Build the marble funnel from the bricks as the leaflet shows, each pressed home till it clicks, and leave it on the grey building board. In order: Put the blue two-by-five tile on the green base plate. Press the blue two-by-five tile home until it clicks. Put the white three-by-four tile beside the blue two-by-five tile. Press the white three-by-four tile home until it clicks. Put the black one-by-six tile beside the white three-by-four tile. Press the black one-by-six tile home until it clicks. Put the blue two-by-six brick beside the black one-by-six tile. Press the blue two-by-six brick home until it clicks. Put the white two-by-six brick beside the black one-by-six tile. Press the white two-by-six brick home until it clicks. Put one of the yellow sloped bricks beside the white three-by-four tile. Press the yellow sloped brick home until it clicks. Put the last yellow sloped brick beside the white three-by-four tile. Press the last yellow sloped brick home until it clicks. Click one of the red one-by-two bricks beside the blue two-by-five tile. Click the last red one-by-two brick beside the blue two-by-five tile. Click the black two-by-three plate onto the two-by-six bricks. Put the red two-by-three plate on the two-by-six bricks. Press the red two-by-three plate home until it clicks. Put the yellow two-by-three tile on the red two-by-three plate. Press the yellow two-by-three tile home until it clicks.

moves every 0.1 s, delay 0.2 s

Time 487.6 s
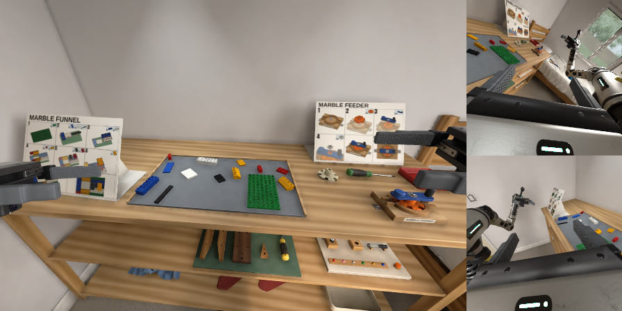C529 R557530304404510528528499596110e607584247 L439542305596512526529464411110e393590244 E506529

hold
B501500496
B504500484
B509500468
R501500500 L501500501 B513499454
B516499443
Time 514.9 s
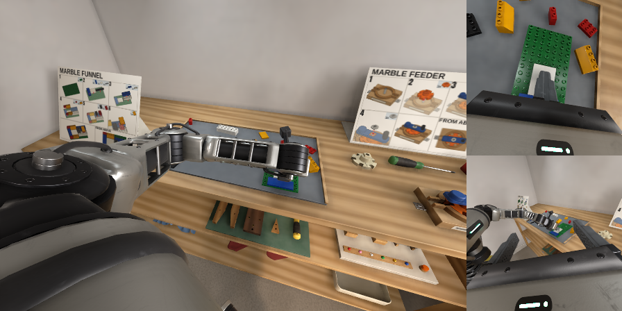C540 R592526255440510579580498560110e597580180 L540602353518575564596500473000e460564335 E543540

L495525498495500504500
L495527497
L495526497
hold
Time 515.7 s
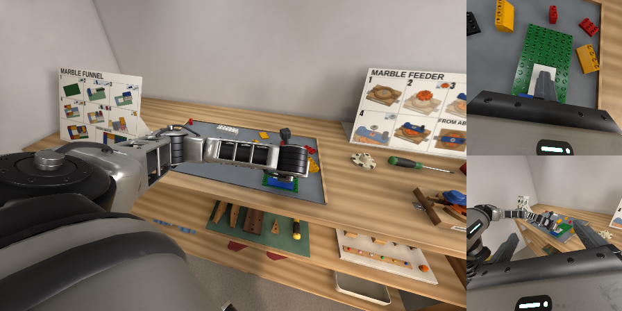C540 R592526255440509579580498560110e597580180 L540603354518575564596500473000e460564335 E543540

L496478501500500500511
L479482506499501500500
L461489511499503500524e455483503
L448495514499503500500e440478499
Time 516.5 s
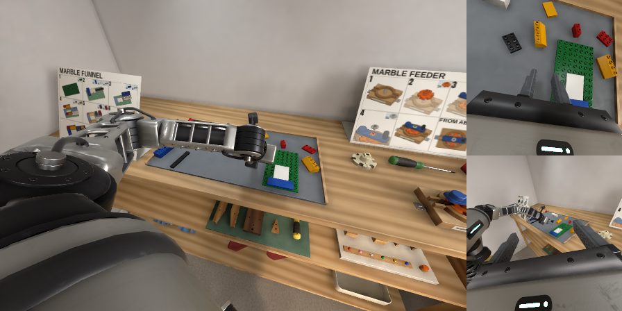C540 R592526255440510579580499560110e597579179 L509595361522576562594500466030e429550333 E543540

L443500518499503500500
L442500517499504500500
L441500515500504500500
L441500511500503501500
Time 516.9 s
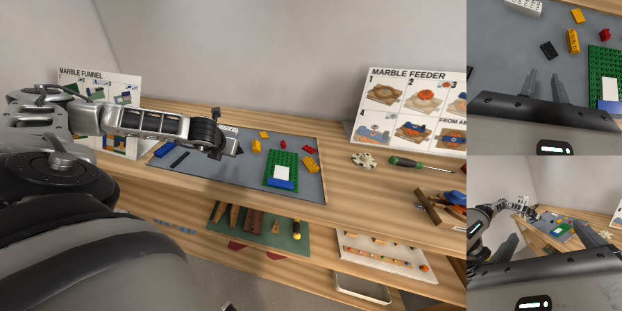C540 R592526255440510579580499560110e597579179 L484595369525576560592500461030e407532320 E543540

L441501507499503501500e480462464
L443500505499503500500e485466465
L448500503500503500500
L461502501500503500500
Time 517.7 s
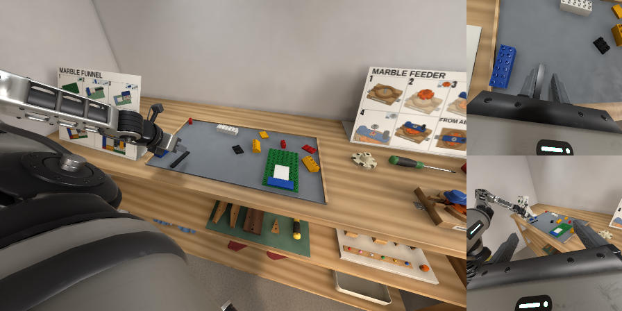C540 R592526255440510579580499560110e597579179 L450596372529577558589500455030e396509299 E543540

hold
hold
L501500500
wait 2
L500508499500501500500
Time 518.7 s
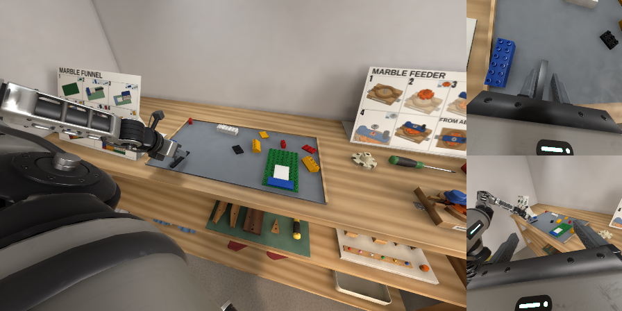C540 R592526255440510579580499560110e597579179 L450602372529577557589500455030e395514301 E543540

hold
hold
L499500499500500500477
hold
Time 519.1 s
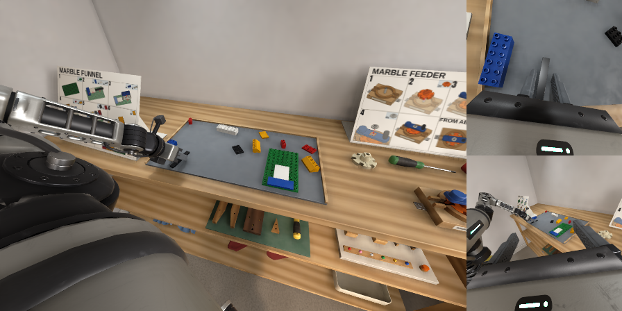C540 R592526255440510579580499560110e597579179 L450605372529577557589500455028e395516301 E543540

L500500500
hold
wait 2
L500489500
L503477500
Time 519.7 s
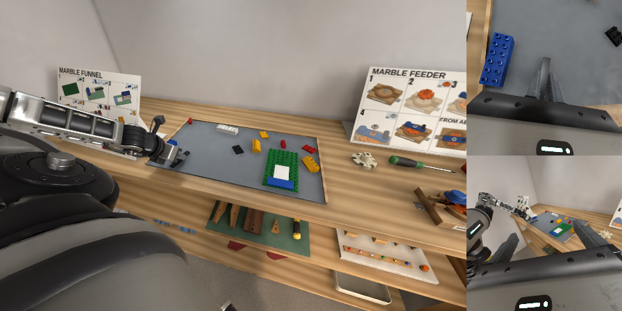C540 R592526255440510579580499560110e597579179 L450604372529577557589500455015e395516301 E543540

L516474500500499500500
L532478500500498500500
L550488500500497500500
L562496501500497500500
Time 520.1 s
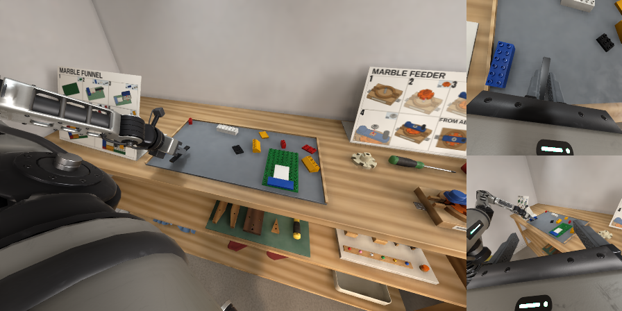C540 R592526255440510579580499560110e597579179 L457595372528577558590500456015e396512301 E543540

L567499501500496500500
L567499501500496500500
L567500500501496500500
L567500501501496500500
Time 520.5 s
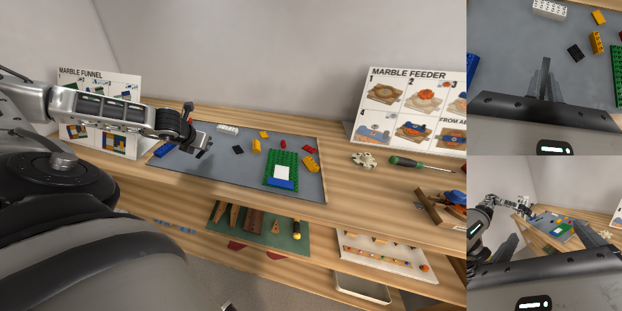C540 R592526255440510579580499560110e597579179 L485594372525577559592500461015e405530318 E543540

L567500501500496500500
L567500500500496500500
L567500499500496500500
L566500499500496500500
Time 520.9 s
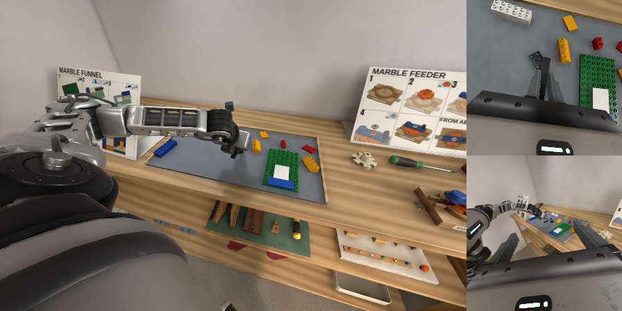C540 R592526255440510579580499560110e597579179 L510594372522577560594500466015e430550333 E543540

L563501500501497500500
L556502500501498499500
L537508499500498499500
L518514499
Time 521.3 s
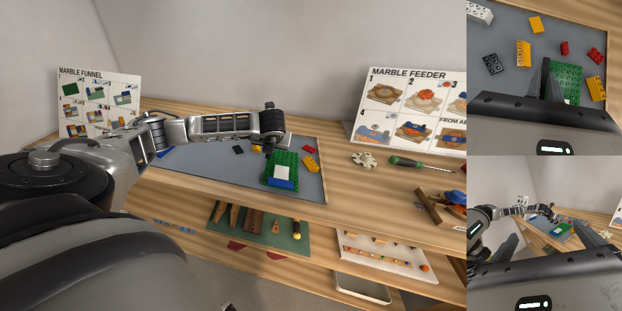C540 R592526255440510579580499560110e597579179 L538594372518577561596500471015e458559337 E543540

L506514500
L502509500
L500505500
hold
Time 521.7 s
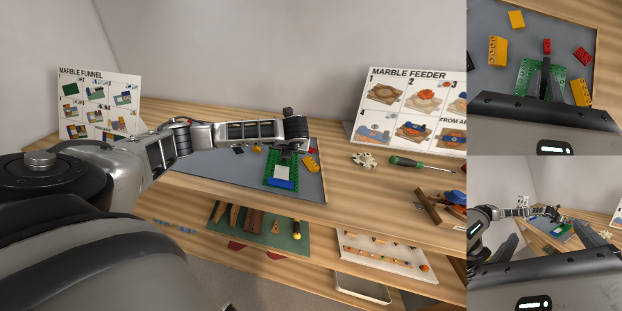C540 R592526255440510579580499560110e597579179 L545599372518577562596500473015e463561336 E543540

hold
L500500500
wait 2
L500502501
L500504501
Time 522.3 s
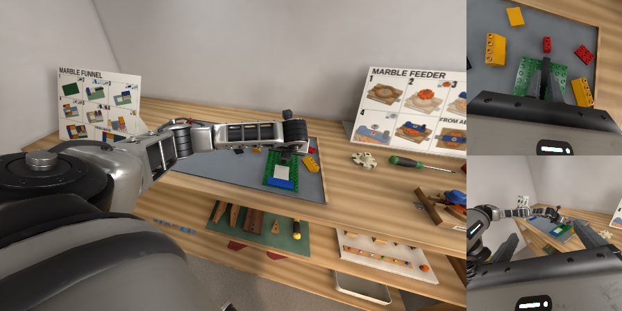C540 R592526255440510579580499560110e597579179 L545600372518577562596500473015e463561336 E543540

L500505500
L500504500
L500504500
L500504500
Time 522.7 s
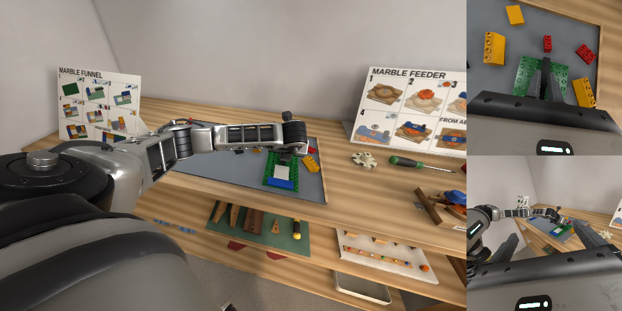C540 R592526255440510579580499560110e597579179 L545601372518577562596500473015e463562335 E543540

L499503499
L498502498
Le499497501
L500502499500500501500
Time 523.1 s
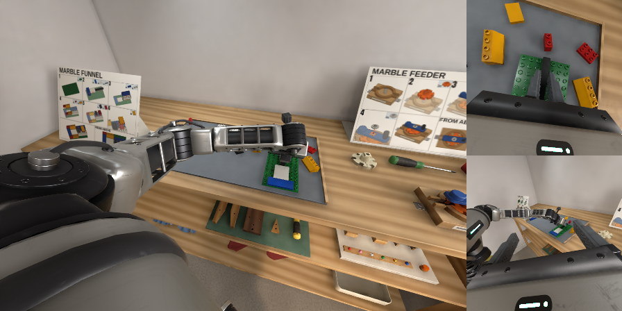C540 R592526255440510579580499560110e597579179 L545602372518576562596499472015e463562335 E543540

L502502499
hold
L501501499
L501501499500500499510
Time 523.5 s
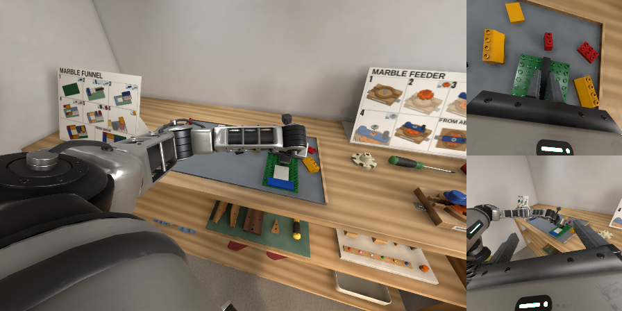C540 R592526255440510579580499560110e597579179 L545603372517576562596501472015e463562336 E543540

L500501500500500499506
L500499501500500500500
L500494500
L500491500
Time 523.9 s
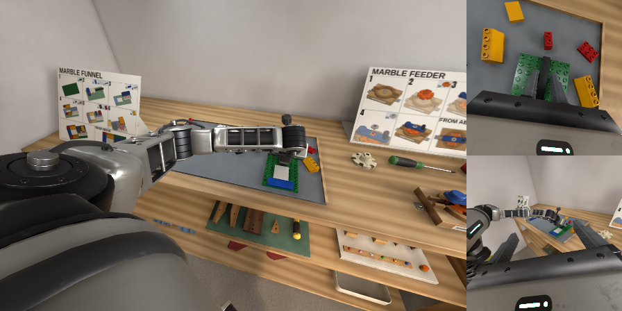C540 R592526255440510579580499560110e597579179 L545603372518576562596500472021e463562335 E543540

L500492501
L501496501
hold
L500499500
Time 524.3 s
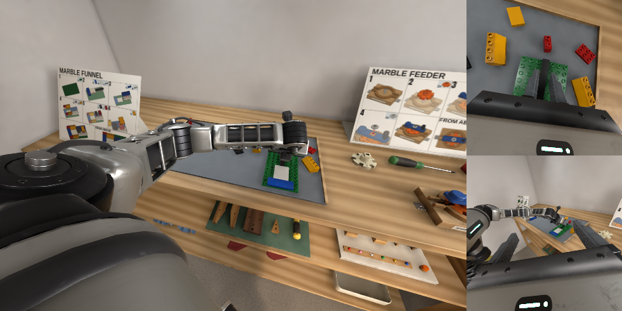C540 R592526255440510579580499560110e597579179 L545600372518576562596500472021e463561336 E543540

L500499500500500500479
L500500500
hold
hold
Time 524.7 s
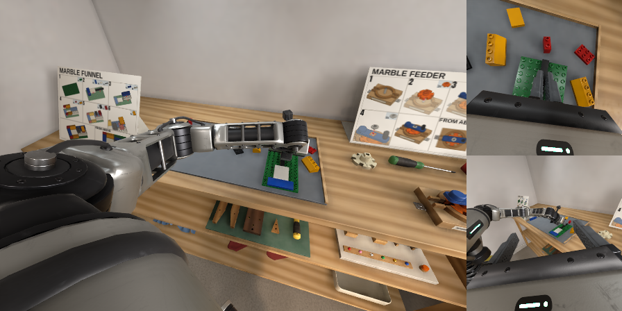C540 R592526255440510579580499560110e597579179 L545600372518576562596500472000e463561336 E543540

hold
L500503500
L500505500
L500505500
L500505500
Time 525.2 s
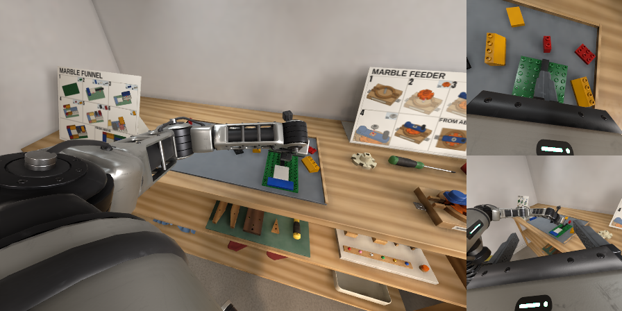C540 R592526255440510579580499560110e597579179 L545601372518576562596500472000e463561336 E543540

L499506500499500500500
L499510500
L498513499498500502500
L497515499
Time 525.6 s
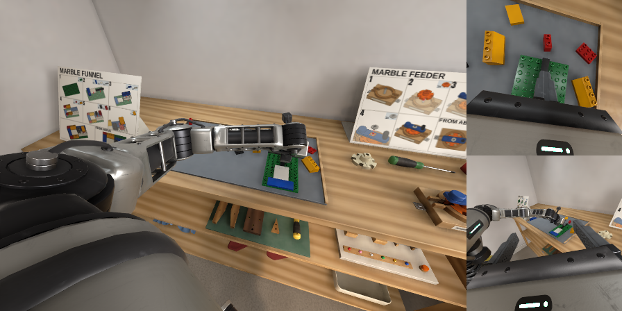C540 R592526255440510579580499560110e597579180 L545602372518576562596500472000e463562336 E543540

L497516499497500502500
L497518499
L497519499496500503500
hold
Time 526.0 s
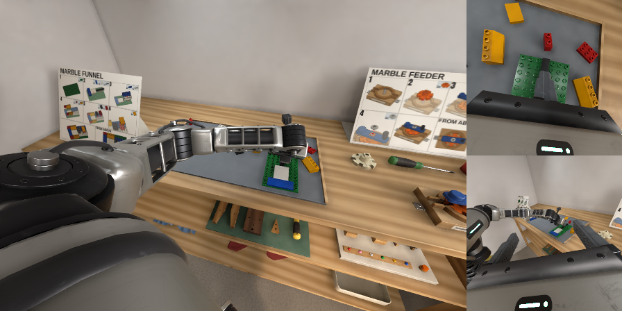C540 R592526255440509579580498560110e597580180 L545603373518576562596500472000e464562336 E543540

hold
L498508499498500501500
L499497500500500500500
L499486500
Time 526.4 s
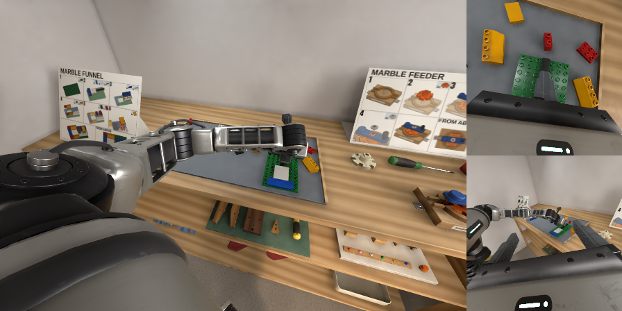C540 R592526255440510579580499560110e597579179 L545602372518577562596500472000e463562335 E543540

L495477501500499500512
L476481504500492500500
L455491507500484500515
L441496509500479500500
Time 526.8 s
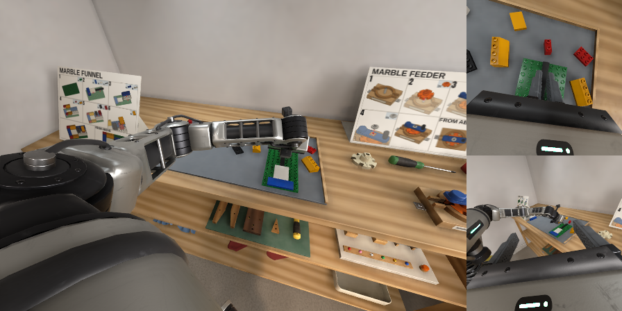C540 R592526255440510579580499560110e597579179 L541596373515576563597500477012e460559337 E543540

L435499509500477501513
L433500509500476501500
L433501509500476500514
L433501508500477500500
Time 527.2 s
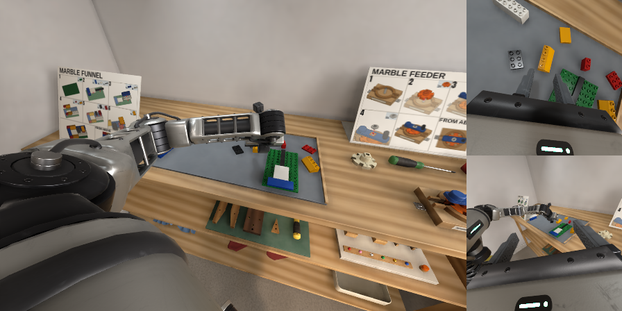C540 R592526255440510579580499560110e597579179 L514595376494576564600500509039e446558336 E543540

L433500508500477501514e464485493
L433500508500476501500
L433500507500476501513
L433501507500477500500
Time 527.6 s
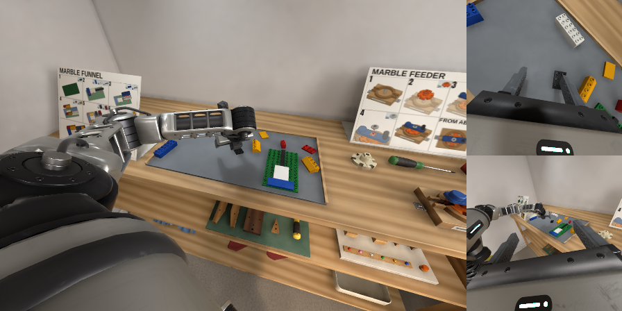C540 R592526255440510579580499560110e597580179 L481595380469576557588500547079e430552333 E543540

L434500507500477500514
L435500506500477500500
L436500506500477501512
L439500506500478501500
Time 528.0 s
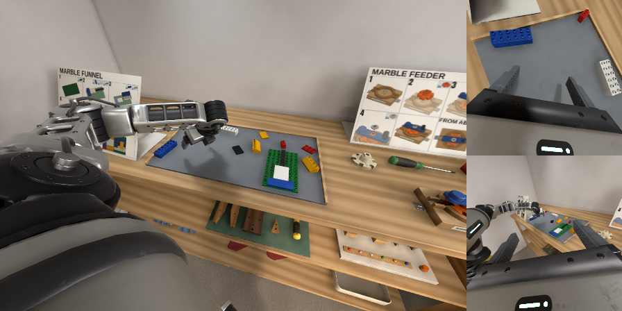C540 R592526255440510579580499560110e597580179 L456595383454576546571500571094e417544327 E543540

L445500505500481500504
L460501503500486500500
L475504501500491500500
L488506501500496501500
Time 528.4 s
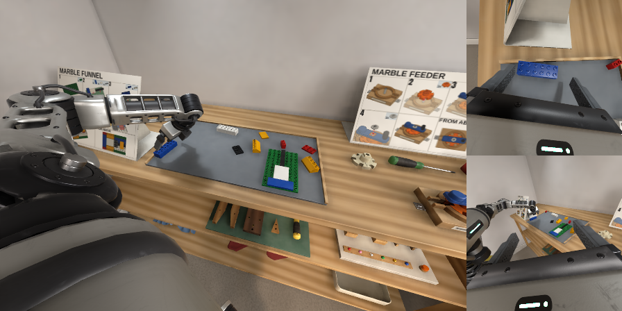C540 R592526255440510579580499560110e597580179 L433595385443576531548500588110e410537323 E543540

L496506500
L501505500500500500500
hold
hold
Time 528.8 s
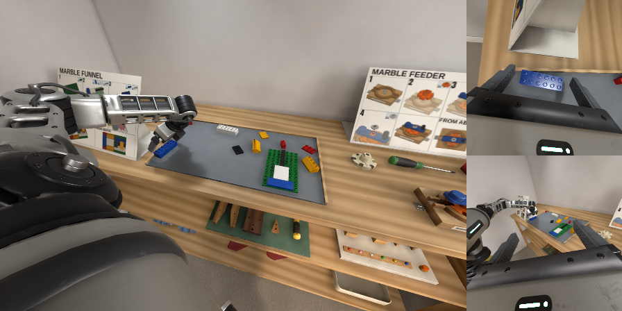C540 R592526255440510579580499560110e597580179 L430598385441576529545500589110e410537323 E543540

L500500500
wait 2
L499506500
L499512499
L500514499500501500500
L500512500
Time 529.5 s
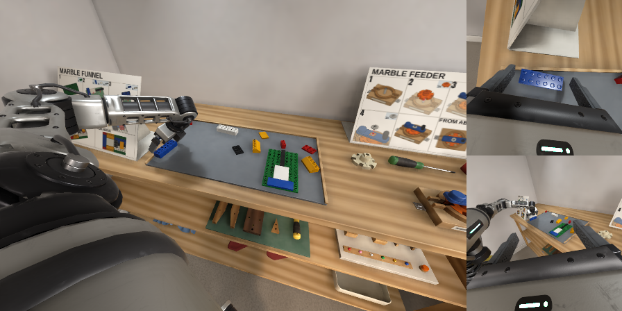C540 R592526255440510579580499560110e597580179 L430600385441576529545500589110e411538323 E543540

L500508500
hold
hold
L500500500500500500475
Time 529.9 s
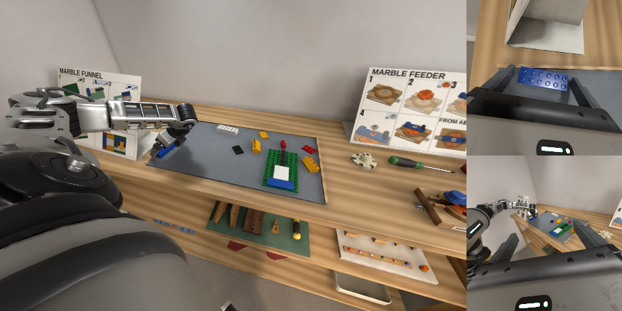C540 R592526255440510579580499560110e597580179 L430604385442576530545500589110e411539324 E543540

hold
hold
hold
hold
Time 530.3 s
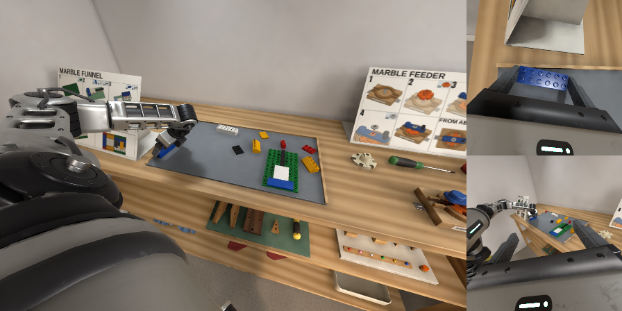C540 R592526255440510579580499560110e597580179 L430604385442576530545500589095e411539324 E543540

hold
L500488500
L502477500500501500500
L511474500500508500500
L522478499500518500500
L536486499500529500500
